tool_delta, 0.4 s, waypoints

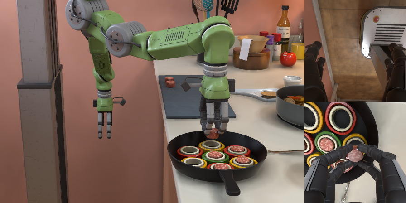R 162 476 1222, 0 100 0, -13 0 99, 7, tips 19 -11 146, 18 12 146, -18 11 146, -18 -12 146. L -201 777 1986, 0 100 0, 4 0 -100, 126, tips 18 74 147, 18 -74 147, -18 -74 147, -18 74 147. Base. Camera 1455, 0 31 95, 100 0 0

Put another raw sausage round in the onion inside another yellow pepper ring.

R501501506500500500493t499502500i500497499m500496499r500503500 L500500500 B500500500
